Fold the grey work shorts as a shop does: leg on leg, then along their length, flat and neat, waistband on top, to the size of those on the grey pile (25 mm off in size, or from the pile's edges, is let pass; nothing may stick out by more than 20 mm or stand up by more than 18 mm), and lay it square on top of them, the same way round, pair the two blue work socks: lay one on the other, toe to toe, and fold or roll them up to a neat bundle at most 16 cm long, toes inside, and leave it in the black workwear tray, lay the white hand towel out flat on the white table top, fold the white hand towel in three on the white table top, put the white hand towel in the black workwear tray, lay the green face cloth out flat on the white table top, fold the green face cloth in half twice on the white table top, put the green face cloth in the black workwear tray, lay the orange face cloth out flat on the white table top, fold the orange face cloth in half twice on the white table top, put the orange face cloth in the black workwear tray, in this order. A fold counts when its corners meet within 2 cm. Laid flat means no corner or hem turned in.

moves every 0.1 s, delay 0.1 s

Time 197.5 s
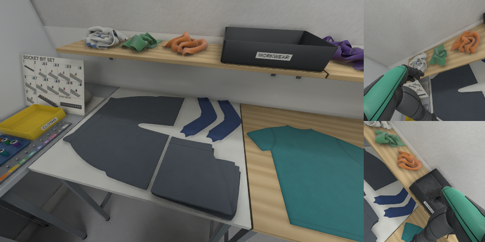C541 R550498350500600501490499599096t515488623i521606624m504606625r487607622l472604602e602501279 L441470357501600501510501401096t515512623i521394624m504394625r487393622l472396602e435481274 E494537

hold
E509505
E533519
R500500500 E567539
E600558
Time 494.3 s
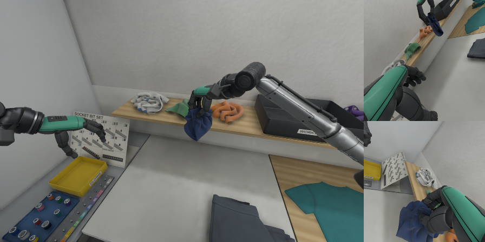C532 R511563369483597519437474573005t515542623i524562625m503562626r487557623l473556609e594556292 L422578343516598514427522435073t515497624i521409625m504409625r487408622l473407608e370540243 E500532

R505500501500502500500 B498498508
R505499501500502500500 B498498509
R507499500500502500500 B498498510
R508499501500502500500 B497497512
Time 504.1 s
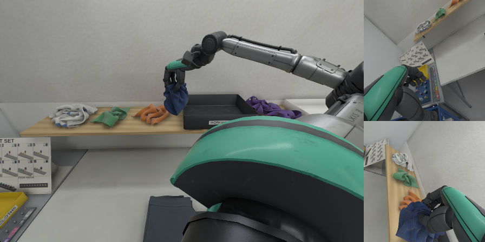C530 R491542391484595526419473552005t515542623i524562625m503562626r487557623l473556609e583522317 L364579218495598521523521405073t515497624i521409625m504409625r487408622l473407608e427540124 E438530

R532497518
R532497518502500499500
R532497518503499499500
R532497518
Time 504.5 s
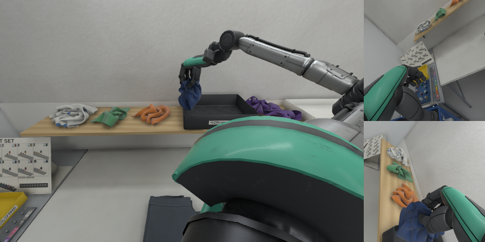C529 R505541399485595529419472551005t515542623i524562625m503562626r487557623l473556609e585525314 L364579218495598521523521405073t515497624i521409625m504409625r487408622l473407608e427540124 E438530

R532496518502500499500
R531497519503500499500
R527501525503499498500
R522505531504498496500
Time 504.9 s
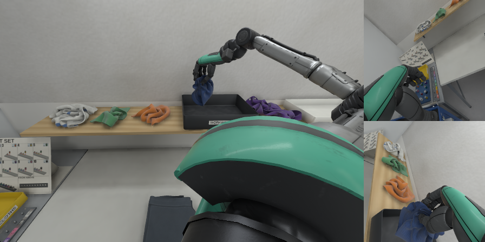C530 R519540408486594533418471549005t515542623i524562625m503562626r487557623l473556609e586529314 L364579218495598521523521405073t515497624i521409625m504409625r487408622l473407608e427540124 E438530

R520507535504497495500
R520507535504497496500
R520506534505497496500
R520505534505497496500
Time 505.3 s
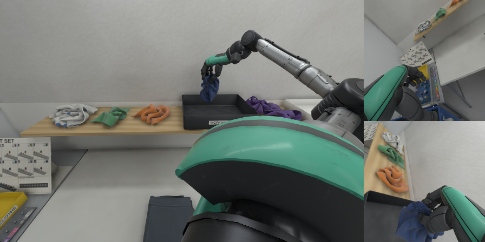C530 R529542422490592537414473544005t516542623i524562625m503562626r487557623l473556609e582531322 L364579218495598521523521405073t515497624i521409625m504409625r487408622l473407608e427540124 E438530

R521505534505497496500
R520507532505498496500
R514517527503498496500
R508526521501498498500
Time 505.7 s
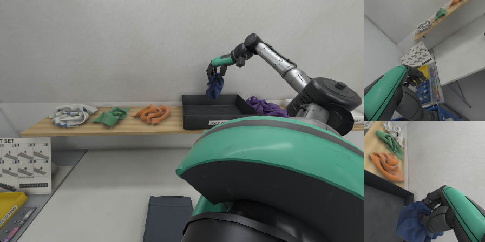C529 R538545437493590542411475538005t516542623i524562625m503562626r487557623l473556609e574533332 L364579218495598521523522405073t515497624i521409625m504409625r487408622l473407608e427540124 E438530

R505530519500498499500r500497499
R505528517500498499500
R503517510
R502506503
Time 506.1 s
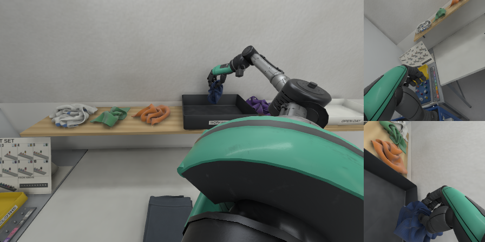C530 R541557446493590542409477535005t516542623i524562625m503562626r487556622l473556609e567535338 L364579218495598521523521405073t515497624i521409625m504409625r487408622l473407608e427540124 E438530

Rr501498499
hold
hold
hold
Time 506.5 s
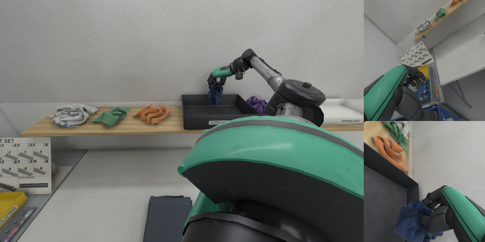C529 R541559446494590542409477535005t516542623i524562625m503562626r487556622l473556609e566536339 L364579218495598521523521405073t515497624i521409625m504409625r487408622l473407608e427540124 E438530

hold
hold
hold
hold
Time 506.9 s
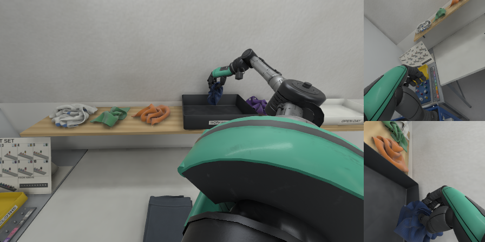C530 R541559446494590542409477535005t516542623i524562625m503562626r487556622l473556609e566536339 L364579218495598521523521405073t515497624i521409625m504409625r487408622l473407608e427540124 E438530

hold
R498510501500500499500
R496520503500499499500
R496524505500499499500
R495524505500499499500
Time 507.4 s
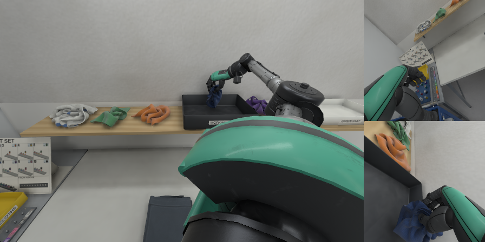C529 R540565447494590542409478534005t516542623i524562625m503562626r487556622l473556609e566536339 L364579218495598521523521405073t515497624i521409625m504409625r487408622l473407608e427541124 E438530

R491519503499498498500
R486513502499498498500
R484511502498497498500
R484511501498497498500
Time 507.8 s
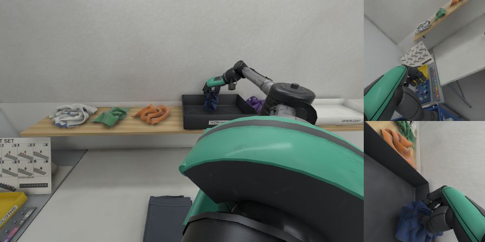C530 R535572449496591541407481532005t516542623i524562625m503562626r487556622l473556609e564537341 L364579218495598521523521405073t515497624i521409625m504409625r487408622l473407608e427540124 E438530

R484512502498498498500
R487514502497498498500
R488515502497497498500
R488514502497497497500
